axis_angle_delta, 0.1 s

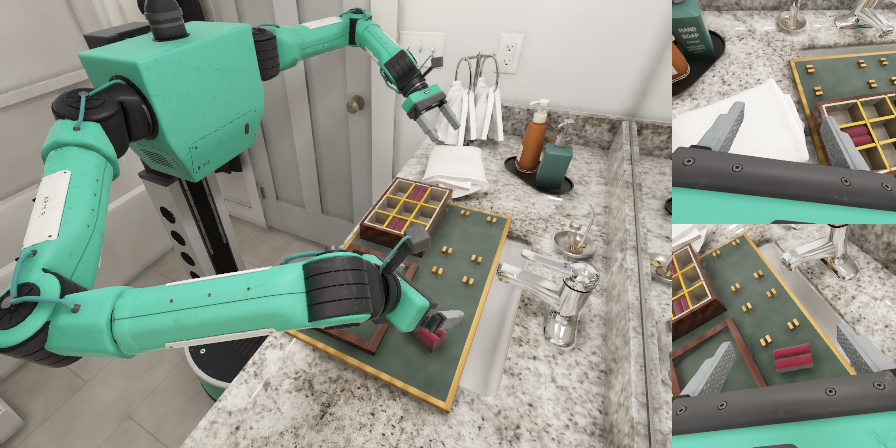R 729 -202 153, 29 72 -63, 92 -40 -4, 110. L 598 325 168, 74 -27 -62, -34 -94 0, 82. Base. Camera 822 -574 599, -43 65 -63, 86 50 -7

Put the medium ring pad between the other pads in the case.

right position: 0.5 0.3 -0.5; rotation: -0.69 -0.62 0.38 1.5
left position: 0.0 0.0 0.0
base: 0.0 0.0 0.0
